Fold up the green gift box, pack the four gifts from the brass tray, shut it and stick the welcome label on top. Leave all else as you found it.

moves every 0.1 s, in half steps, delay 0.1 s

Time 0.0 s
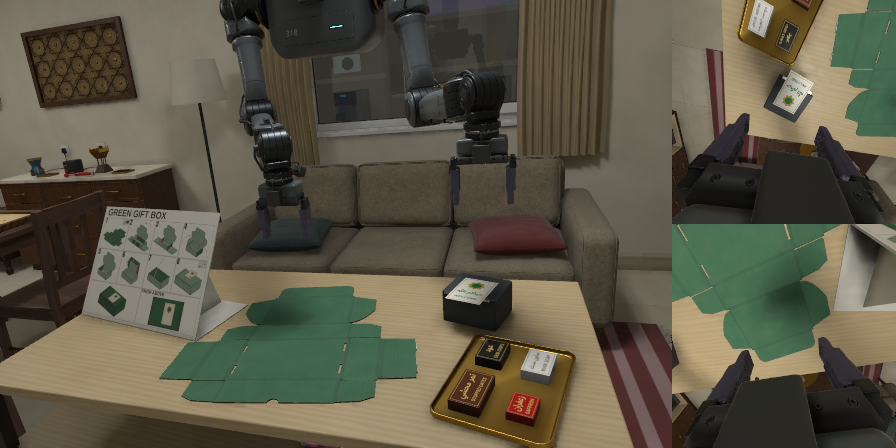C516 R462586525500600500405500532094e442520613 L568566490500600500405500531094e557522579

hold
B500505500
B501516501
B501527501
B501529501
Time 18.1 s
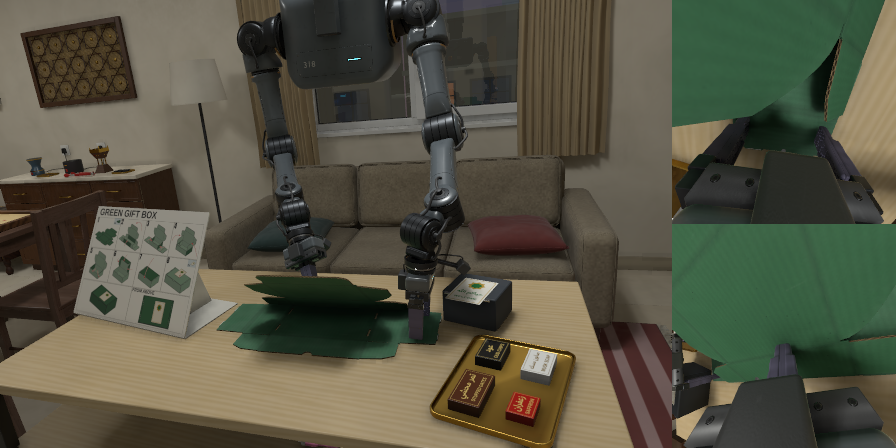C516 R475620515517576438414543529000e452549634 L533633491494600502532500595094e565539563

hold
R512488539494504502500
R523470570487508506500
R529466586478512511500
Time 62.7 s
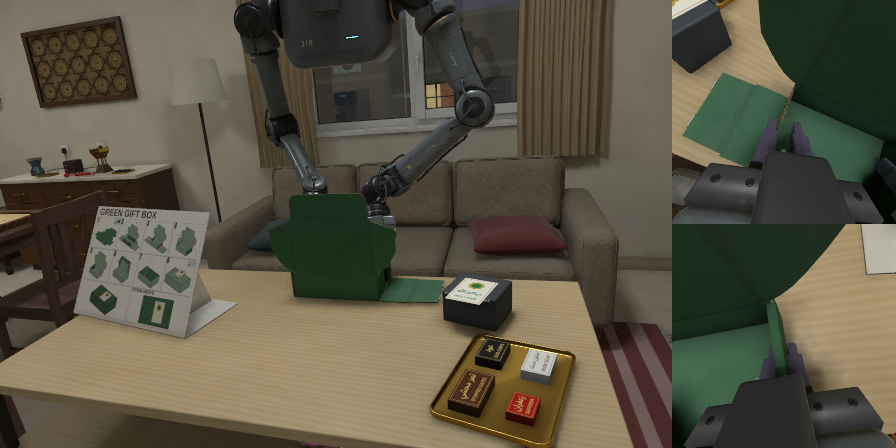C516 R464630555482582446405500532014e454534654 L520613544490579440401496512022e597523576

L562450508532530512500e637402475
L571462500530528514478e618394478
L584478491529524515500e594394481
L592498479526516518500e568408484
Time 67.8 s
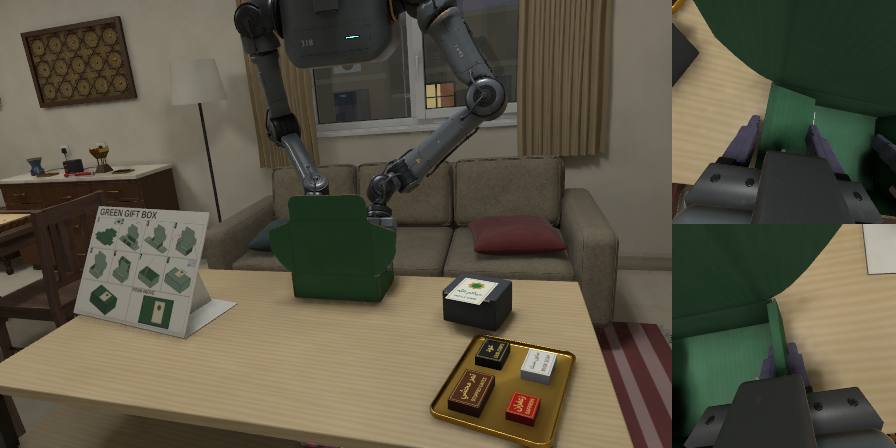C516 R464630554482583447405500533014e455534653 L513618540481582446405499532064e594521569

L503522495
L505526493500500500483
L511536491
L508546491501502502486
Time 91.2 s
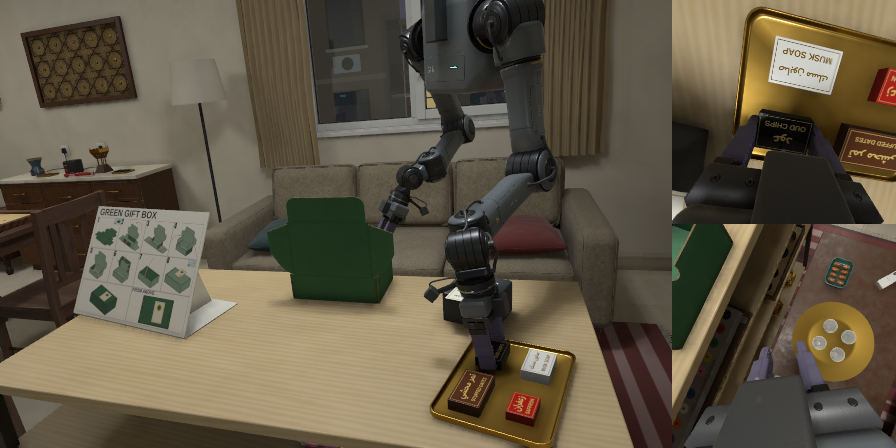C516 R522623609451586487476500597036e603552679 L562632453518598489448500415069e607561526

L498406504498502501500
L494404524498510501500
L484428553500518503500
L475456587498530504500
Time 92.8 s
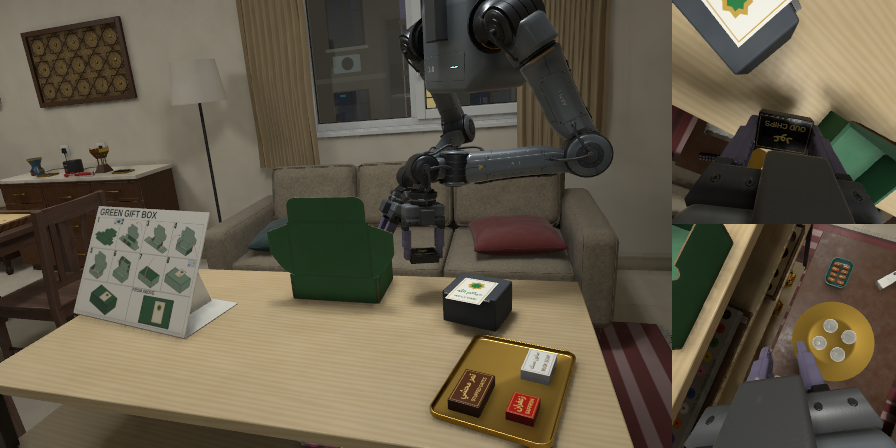C516 R523624609451586487476500597036e603552679 L541609532494599488401493493069e632554520

L394500561492534497500
R500500500 L388500553490534495500
L392504552490532495500
L416520540492526497500
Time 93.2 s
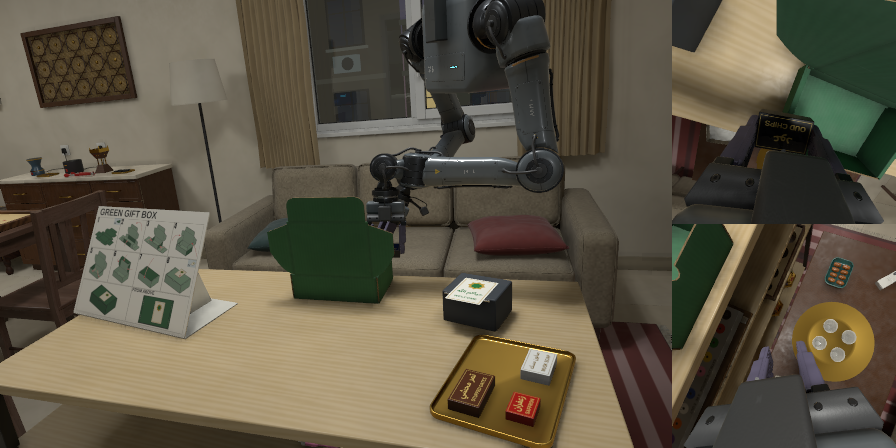C516 R522623609451586487476500597036e603552679 L519609547494599484402497520069e606559521

L445534525494516500500
L475528511497508500500
hold
L500500500
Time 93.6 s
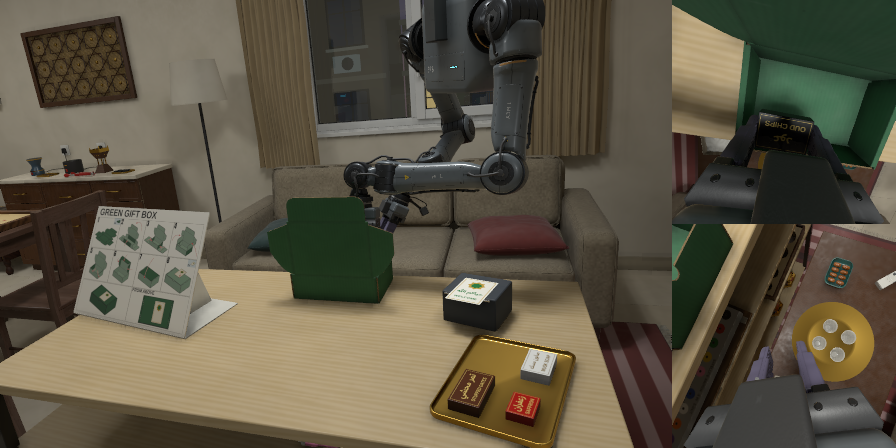C516 R522623609451586487476500597036e603552679 L505614553493598480406500533069e591560525

hold
L500504500
L500530500
L500556500
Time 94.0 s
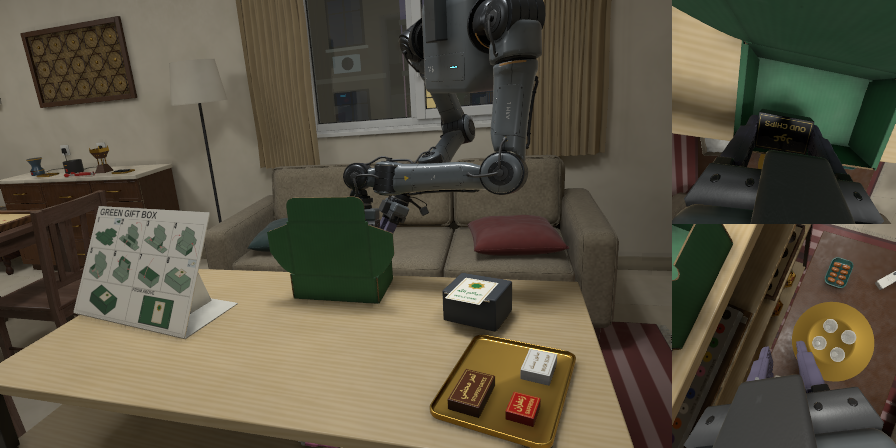C516 R522623609451586487476500597036e603552679 L505615553493598480406500533069e591560525

L502562499
L500556500
L501546502
L501534502
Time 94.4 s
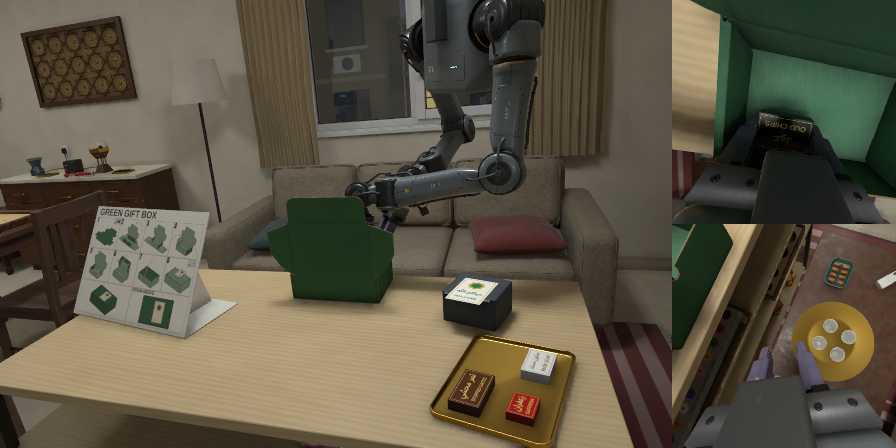C516 R522623609451586487476500597036e603552679 L505629553493598480406500533069e591560527

L500518500
hold
hold
L500500500
L500500500500500500510
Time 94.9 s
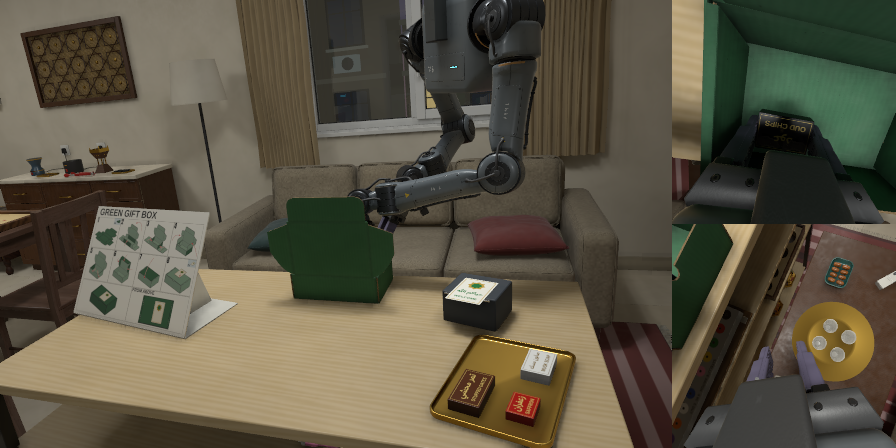C516 R522623609451586487476500597036e603552679 L505632553493598480406500533069e590560528

L500500500500500500508
hold
hold
hold
hold
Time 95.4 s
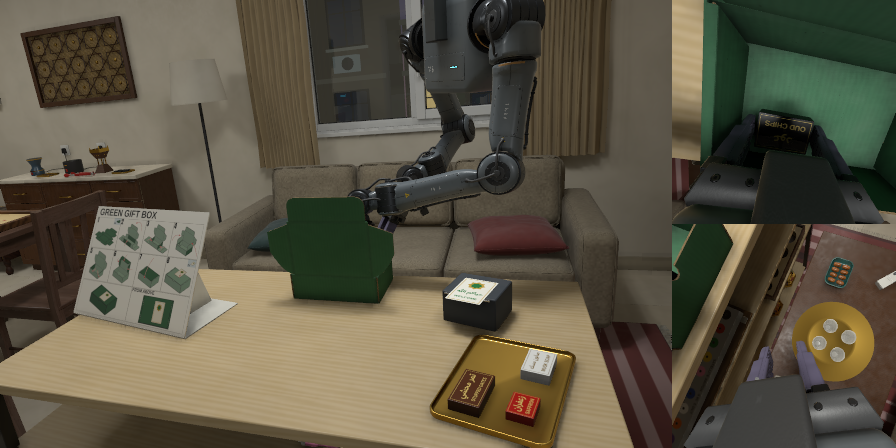C516 R522623609451586487476500597036e603552679 L505632553493598480406500533077e590560528

L500492500
L501452502
L504412502500500500496
L512402498500502500500
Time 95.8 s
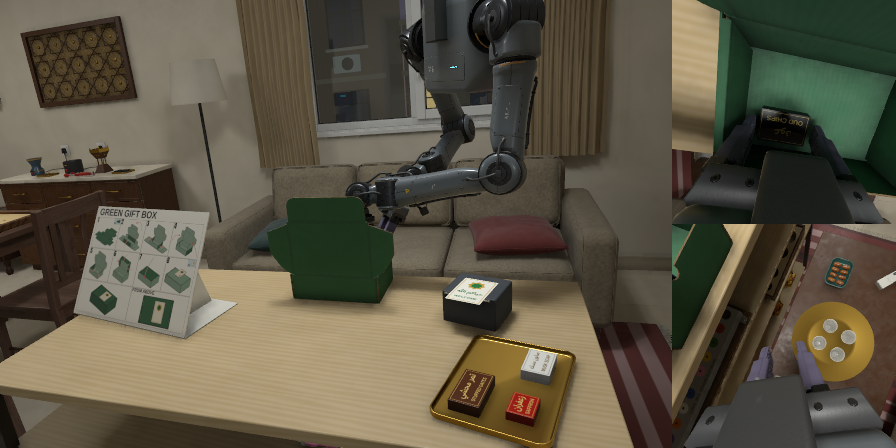C516 R522623609451586487476500597036e603552679 L506625554493598480406500533073e591560527

L526414491502504499496
L559446473505506496500
L589478456506510495500
L608496445506514495500
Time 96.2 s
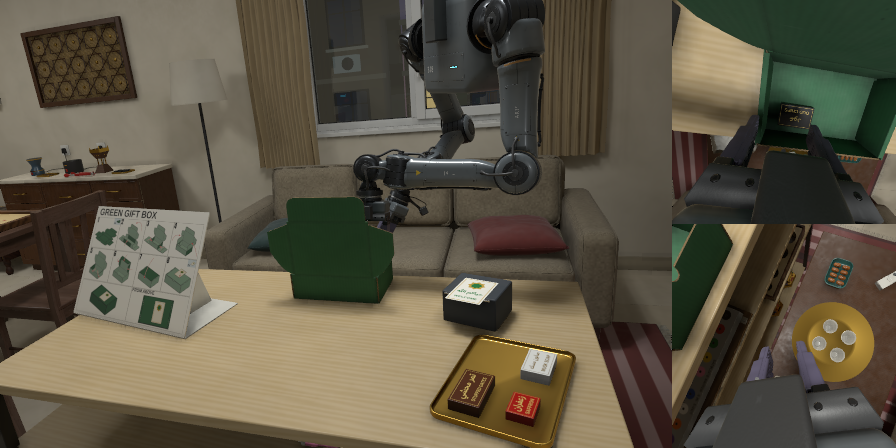C516 R522623609451586487476500597036e603552679 L515609550493598483407500537069e598560523

L613498441506514495500e633482499
L602500434505512496500e626476516
L585500425503510495500
L566500407499508493500
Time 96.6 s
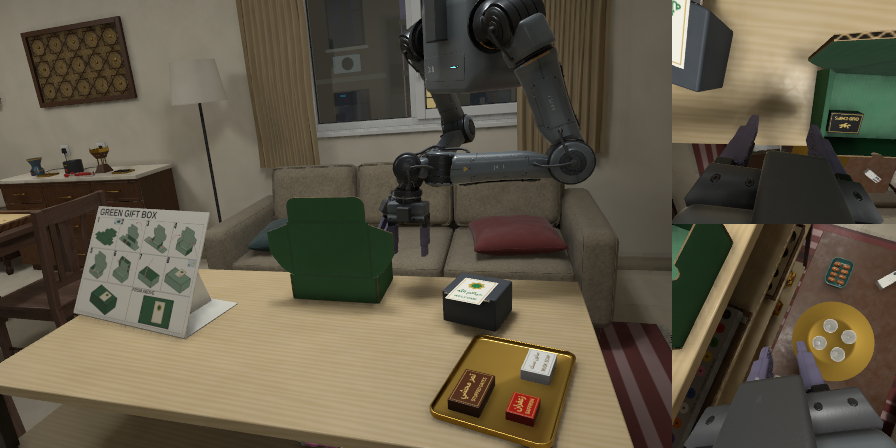C516 R523624609451586487476500597036e603552679 L538609536495599489411501547069e626556523

L545500393495504494500
L528502382492502494500
L517502375491502492500
L512502372492500494500
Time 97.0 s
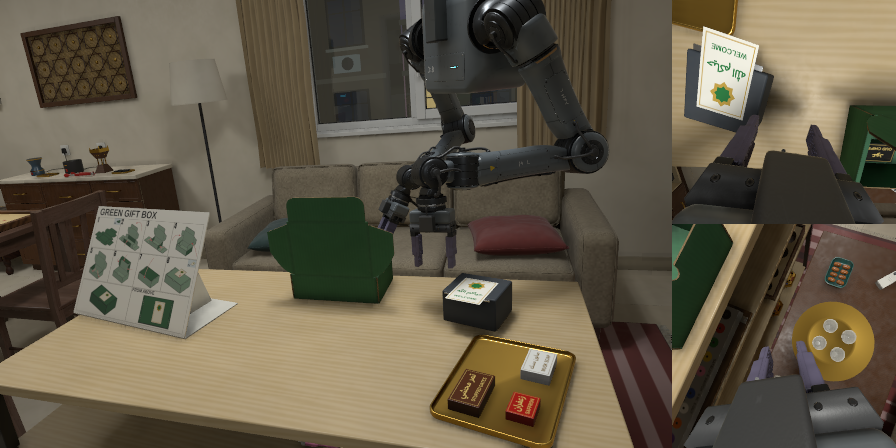C516 R523623609451586487476500597036e603552679 L548609511500599485413507549069e638554533

L506502371492500497500
L500504374494502500500
L492506373497504503500
L485508374500506506500
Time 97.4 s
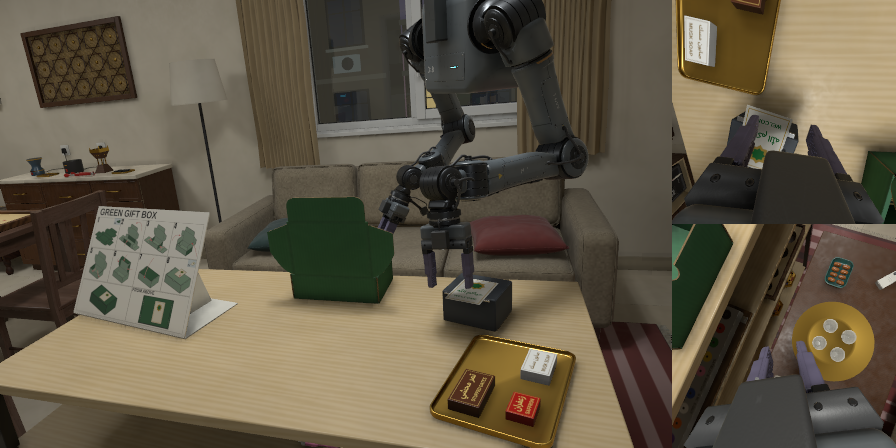C516 R523623609451586487476500597036e603552679 L550609483501598481414511550069e629557539

L482508374499506508500
L479508373499506508500
L479508373501506507500
L479508371502506509500
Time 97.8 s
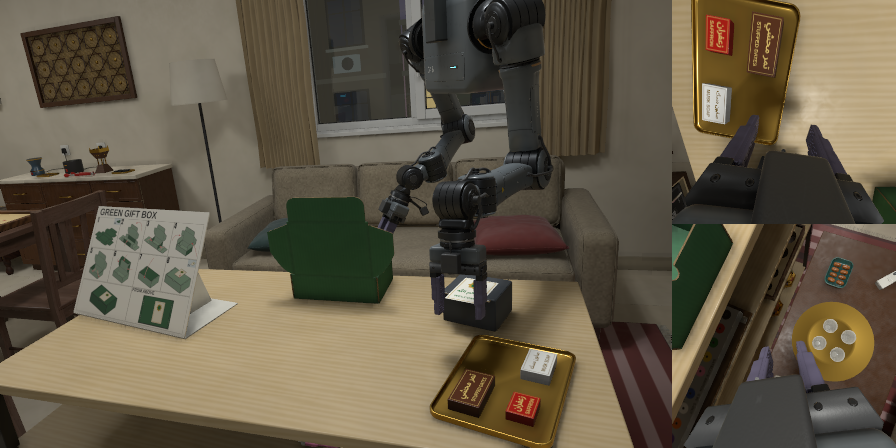C516 R522623609451586487476500597036e603552679 L547612455495598482416506555069e609561537

L479510373501506510500
L480524393499504508500
L482534421500504506500
L488524458
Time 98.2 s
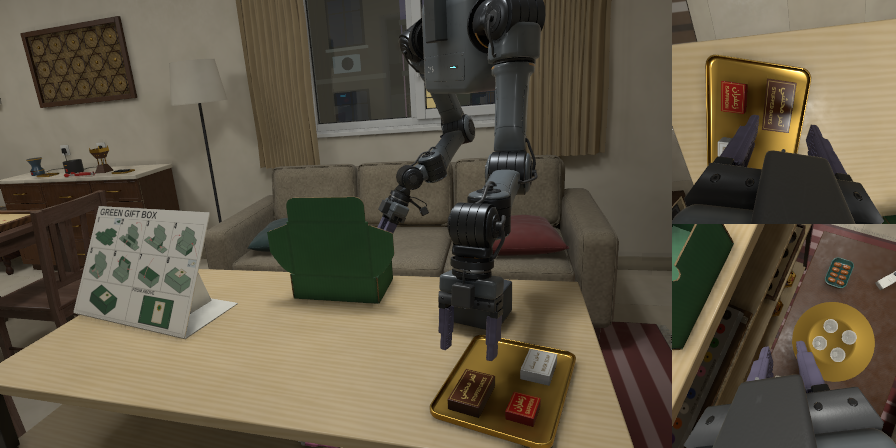C516 R522623609451586487476500597036e603552679 L544616430489598483418501558069e592559521

L491508487
hold
hold
hold
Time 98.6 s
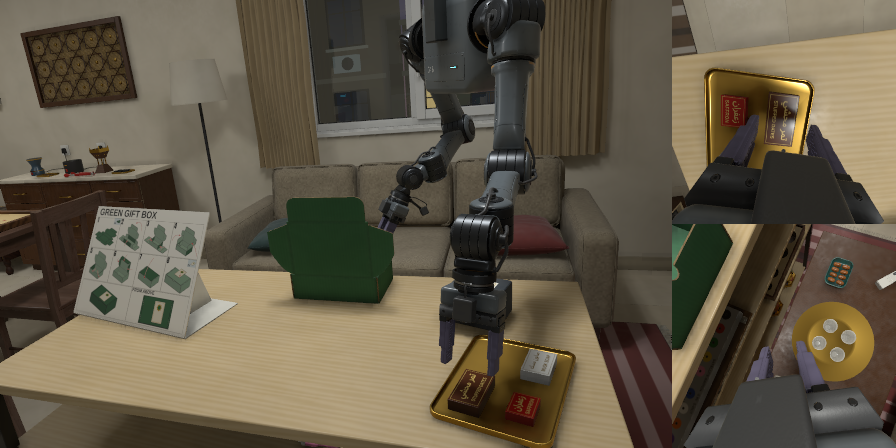C516 R522623609451586487476500597036e603552679 L543618426488598483419500559069e590557516

hold
L497500500
hold
L497498500
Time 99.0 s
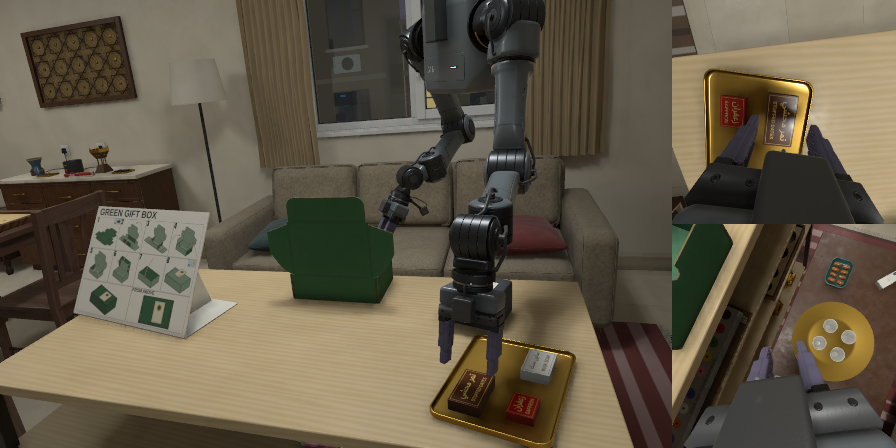C516 R522623609451586487476500597036e603552679 L543618426488598483419500558069e590557516

hold
L500500500
hold
L503518500500496500500
L504546499500492500500
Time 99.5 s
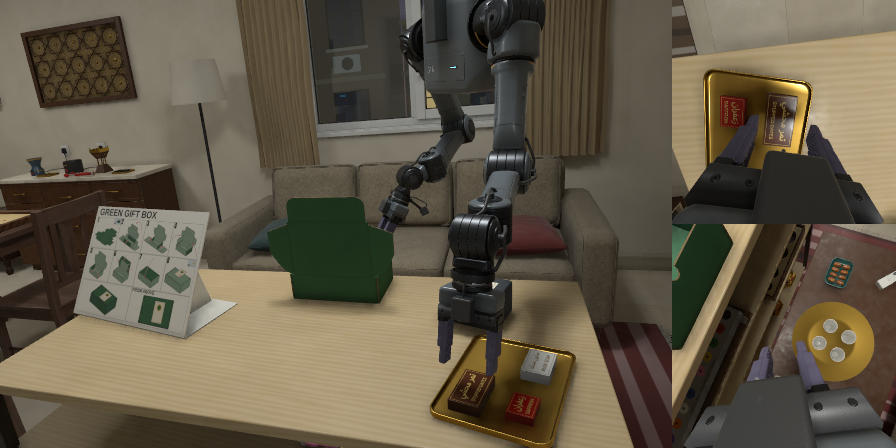C516 R522623609451586487476500597036e603552679 L543618426488598483419500558069e590557516

L506562500500492500500
L503560500
L500542500500498500500
L500518500
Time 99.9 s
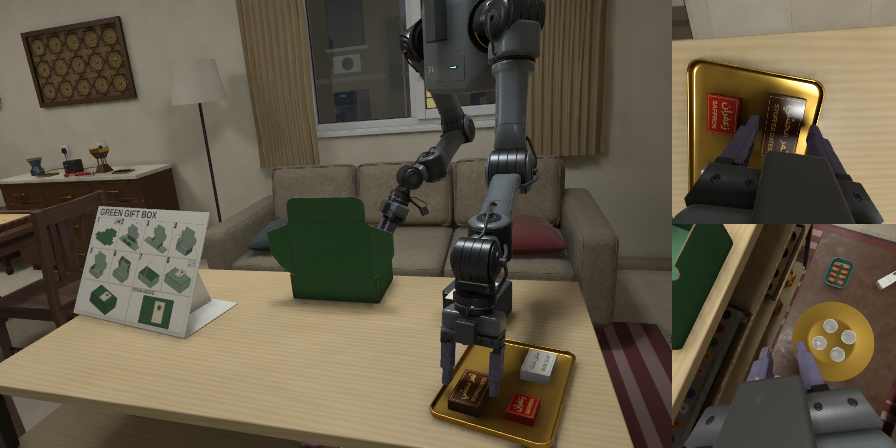C516 R522623609451586487476500597036e603552679 L544631426489598483416500554069e590557514

L500502500
hold
L500500500500500500496
L500500500
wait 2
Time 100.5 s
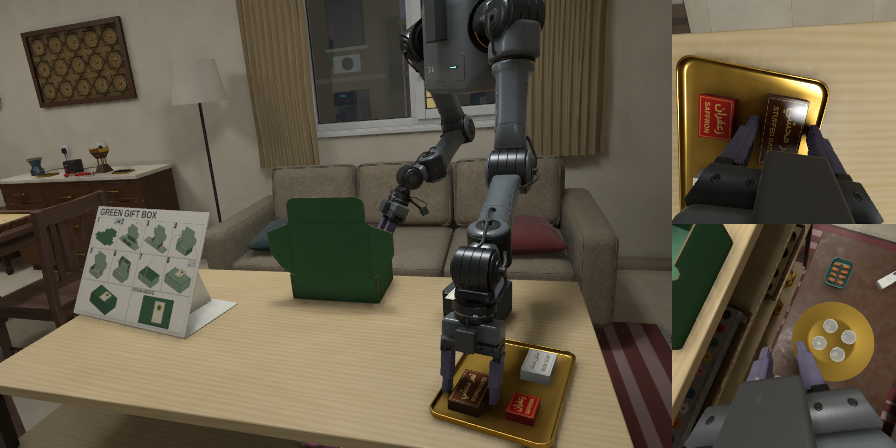C516 R522623609451586487476500597036e603552679 L543632426489598482416500554069e590557514

hold
L500500500500500500496
hold
L500500500500500500496
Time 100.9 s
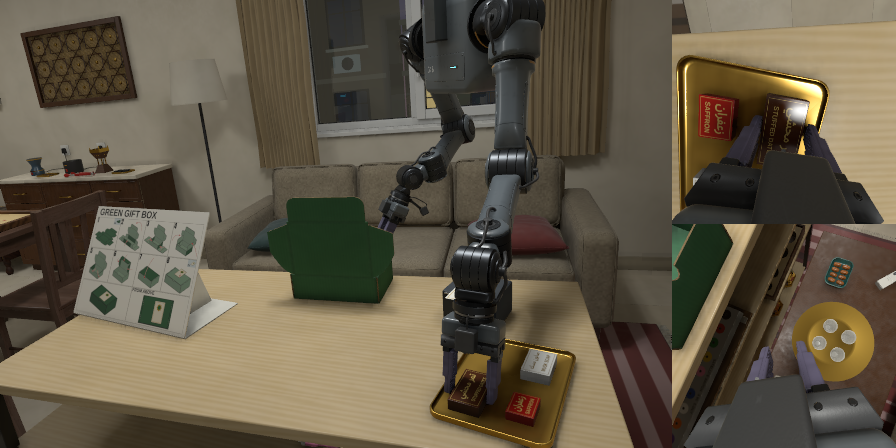C516 R522623609451586487476500597036e603552679 L544632426489598482416500554061e590557514

hold
L500500500500500500496
hold
L500500500500500500496
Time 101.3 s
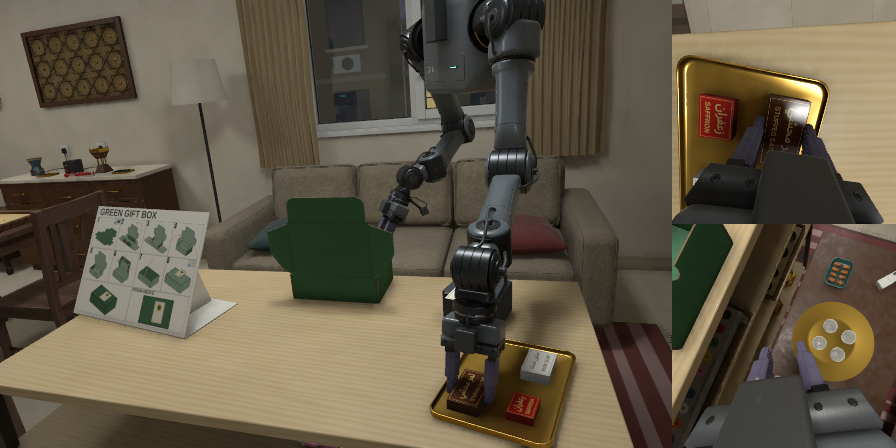C516 R522623609451586487476500597036e603552679 L544632426489598482416500554053e590557514

hold
hold
hold
L500500500500500500496
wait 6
L501452502
L501406507500502500500
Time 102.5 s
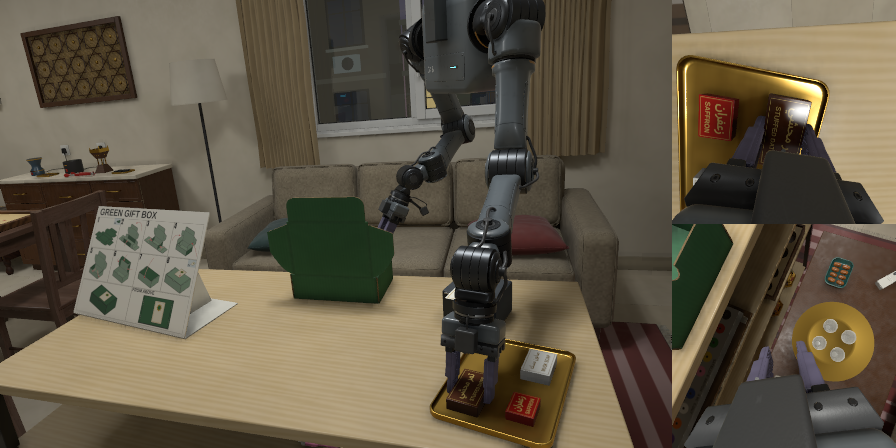C516 R522623609451586487476500597036e603552679 L544631426489598483416500554052e590557514

L502404527499506498500
L505428556499512496500
L509460594498520491500
L513482620497526490500
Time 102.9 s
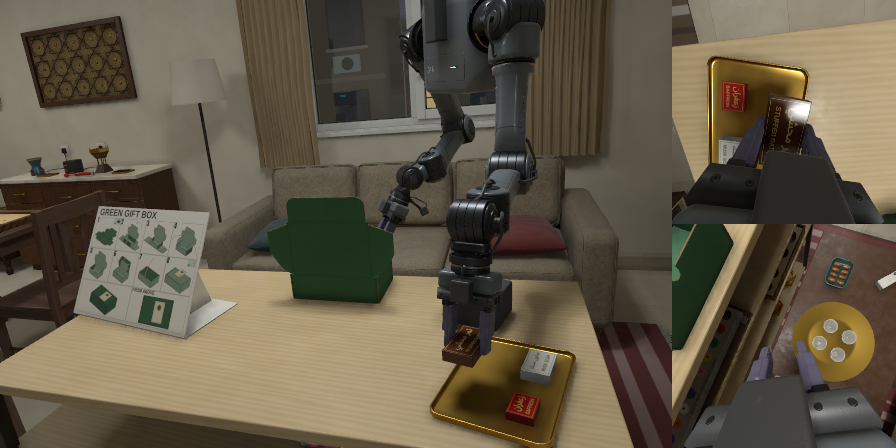C516 R522623609451586487476500597036e603552679 L544612435490598482420503560052e593559522

L515492632494528490500
L513492633494528490500
L512492634497528490500
L511494633497530490500
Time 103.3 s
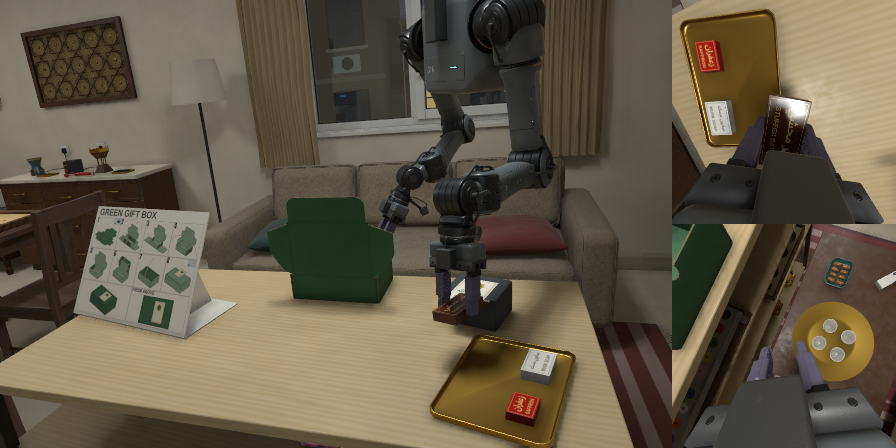C516 R522624609451586487476500597036e603552679 L548610464494598479434512574052e611561539

L508494635498532491500
L505496635502532493500
L496498637506536495500
L490498640509540498500
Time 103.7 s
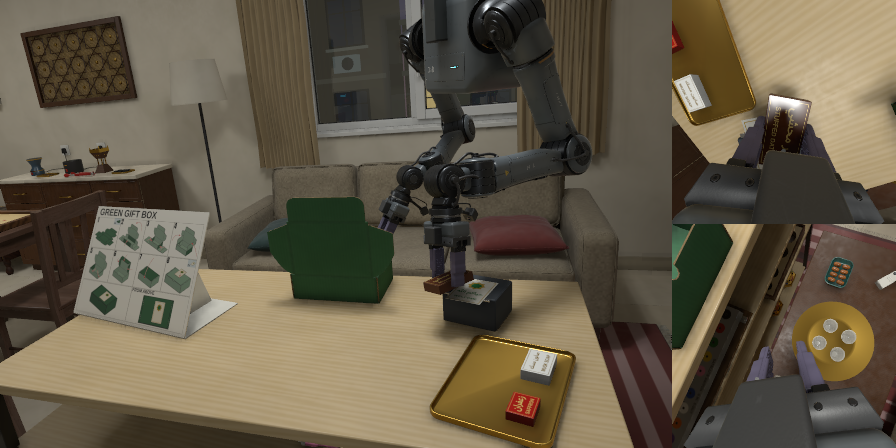C516 R523624609451586487476500597036e603552679 L549609493495598479455516588052e633556541

L485498639513540500500
L479500636516540500500
L466500626514540501500
L448500612511536501500e464516507
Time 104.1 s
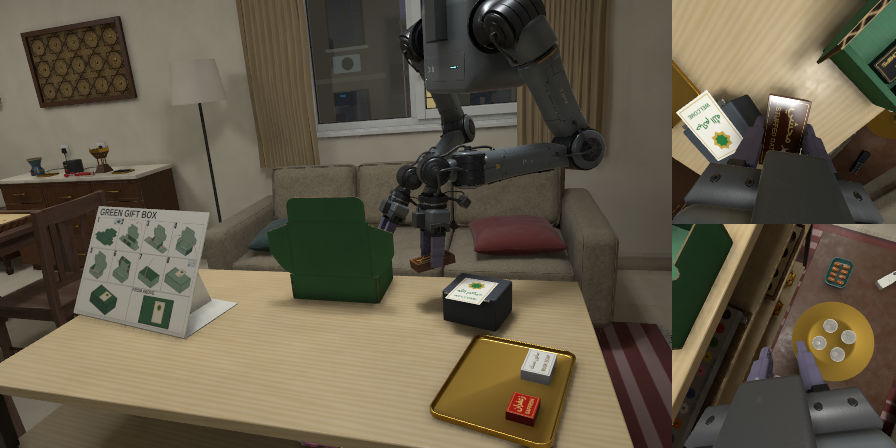C516 R522623609451586487476500597036e603552679 L545609523491599490484508598052e640553541

L425500590508532503500e436526508
L403498575507528505500e414532510
L389498561505524506500
L382498553505522506500
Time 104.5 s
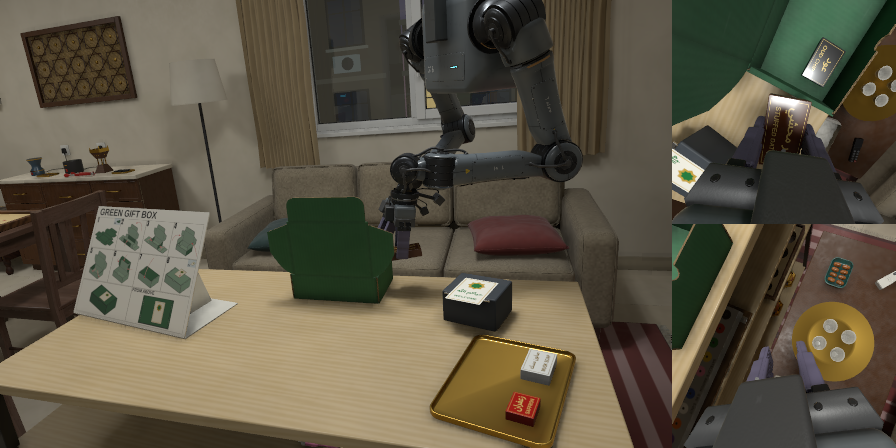C516 R522624609451586487476500597036e603552679 L527609542487599498507503600052e627558541

L383498547505522506500
L384500549504520507500
L384500549504520507500
L387502546502520506500
